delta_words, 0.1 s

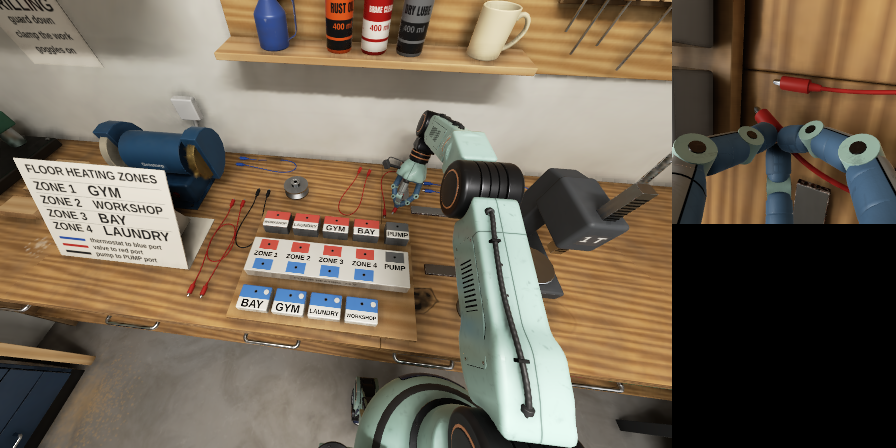R 214 620 526, -25 89 -37, 50 45 74, 3, tips 0 -14 146, 7 0 142, -7 -1 142. Base. Camera 675, 0 82 58, 100 0 0

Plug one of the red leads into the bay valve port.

R right 11 up 20 near 8 tipaway 3 cw 2 tipright 1 open 2t500501499i485496490m516497490 B500500500
